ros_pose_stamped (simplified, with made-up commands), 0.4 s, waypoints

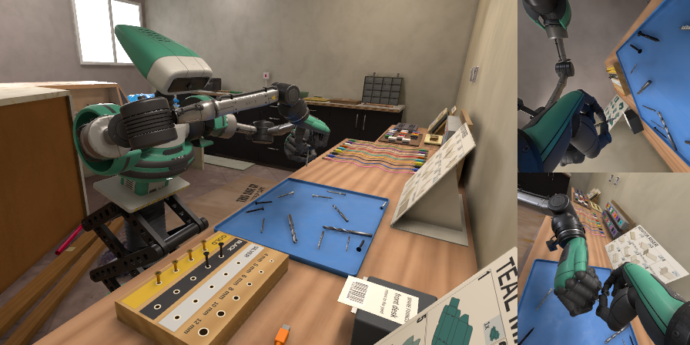R 556 123 189, -4 19 -98, 51 85 14, 0, tips 17 35 106, 19 52 108, 6 44 67, -10 41 60, -21 40 55. L 554 118 166, 78 -54 -33, 57 82 0, 0, tips 17 -36 106, 19 -53 108, 6 -44 65, -10 -42 57, -22 -41 52. Base. Camera 862 -737 426, -46 83 -32, 87 49 4
right_pose: {position: {x: 0.5557, y: 0.1225, z: 0.1893}, orientation: {x: -0.260, y: -0.961, z: -0.086, w: 0.045}}
right_gripper: {position: 0.0000}
right_thumb: {thumb_x: 0.0173, thumb_y: 0.0353, thumb_z: 0.1060}
right_index: {index_x: 0.0190, index_y: 0.0524, index_z: 0.1081}
right_middle: {middle_x: 0.0063, middle_y: 0.0436, middle_z: 0.0672}
right_ring: {ring_x: -0.0100, ring_y: 0.0409, ring_z: 0.0601}
right_little: {little_x: -0.0215, little_y: 0.0401, little_z: 0.0547}
left_pose: {position: {x: 0.5540, y: 0.1182, z: 0.1660}, orientation: {x: 0.245, y: 0.777, z: -0.172, w: 0.554}}
left_gripper: {position: 0.0000}
left_thumb: {thumb_x: 0.0174, thumb_y: -0.0358, thumb_z: 0.1064}
left_index: {index_x: 0.0190, index_y: -0.0532, index_z: 0.1081}
left_middle: {middle_x: 0.0063, middle_y: -0.0443, middle_z: 0.0646}
left_ring: {ring_x: -0.0097, ring_y: -0.0419, ring_z: 0.0571}
left_little: {little_x: -0.0217, little_y: -0.0413, little_z: 0.0522}
base: {forward: 0.0000, left: 0.0000, turn_left: 0.000}

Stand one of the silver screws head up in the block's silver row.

right_pose: {position: {x: 0.5557, y: 0.1224, z: 0.1893}, orientation: {x: -0.260, y: -0.961, z: -0.087, w: 0.045}}
right_thumb: {thumb_x: 0.0176, thumb_y: 0.0381, thumb_z: 0.1048}
right_index: {index_x: 0.0198, index_y: 0.0505, index_z: 0.1067}
right_middle: {middle_x: 0.0062, middle_y: 0.0436, middle_z: 0.0669}
right_ring: {ring_x: -0.0101, ring_y: 0.0412, ring_z: 0.0599}
right_little: {little_x: -0.0213, little_y: 0.0405, little_z: 0.0543}
left_gripper: {position: 0.0113}
left_thumb: {thumb_x: 0.0173, thumb_y: -0.0269, thumb_z: 0.1064}
left_index: {index_x: 0.0180, index_y: -0.0651, index_z: 0.1081}
left_middle: {middle_x: 0.0063, middle_y: -0.0439, middle_z: 0.0696}
left_ring: {ring_x: -0.0097, ring_y: -0.0409, ring_z: 0.0601}
left_little: {little_x: -0.0217, little_y: -0.0398, little_z: 0.0547}
